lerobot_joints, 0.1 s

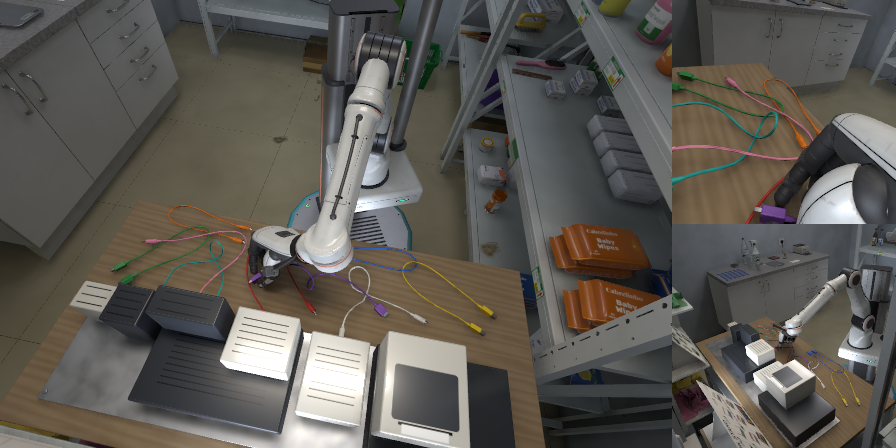R joints 29 20 101 -70 91 130, 440 -415 23, 14 -37 -92, -94 -33 0, 9, tips 21 45 176, 22 87 178, 9 62 106, -14 57 94, -31 56 84. Torso joints 343. Base. Camera 844 -350 810, -54 18 -82, 23 97 5
{"j1.pos": 28.9, "j2.pos": 19.8, "j3.pos": 101.0, "j4.pos": -69.7, "j5.pos": 90.8, "j6.pos": 129.8, "grip.pos": 6, "thumb_x.pos": 21.4, "thumb_y.pos": 44.6, "thumb_z.pos": 176.5, "index_x.pos": 22.2, "index_y.pos": 87.1, "index_z.pos": 177.9, "middle_x.pos": 8.6, "middle_y.pos": 62.2, "middle_z.pos": 105.9, "ring_x.pos": -13.8, "ring_y.pos": 57.2, "ring_z.pos": 93.6, "little_x.pos": -30.5, "little_y.pos": 55.8, "little_z.pos": 84.3, "t1.pos": 342.5, "forward.pos": 0.0, "left.pos": 0.0, "turn_left.pos": 0.0}

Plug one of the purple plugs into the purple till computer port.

{"j1.pos": 28.7, "j2.pos": 19.9, "j3.pos": 101.1, "j4.pos": -69.6, "j5.pos": 90.6, "j6.pos": 130.2, "grip.pos": 6, "thumb_x.pos": 21.5, "thumb_y.pos": 44.4, "thumb_z.pos": 176.5, "index_x.pos": 22.2, "index_y.pos": 87.8, "index_z.pos": 177.9, "middle_x.pos": 8.4, "middle_y.pos": 61.9, "middle_z.pos": 106.2, "ring_x.pos": -14.7, "ring_y.pos": 56.8, "ring_z.pos": 94.0, "little_x.pos": -30.0, "little_y.pos": 56.2, "little_z.pos": 84.7, "t1.pos": 342.5, "forward.pos": -0.2, "left.pos": -0.2, "turn_left.pos": 0.0}
